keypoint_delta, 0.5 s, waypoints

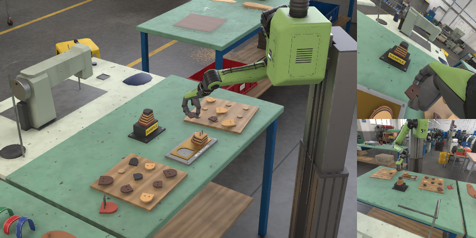R 51 1166 2097, 1 100 -1, -73 1 68, 37, tips 15 19 124, 24 70 125, 5 72 125, -11 43 55. Base. Camera 1283, 0 49 87, 100 1 0

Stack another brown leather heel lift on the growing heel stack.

R537523425494502528496500474t503532491i498485496m500484494r500500500 B500500500
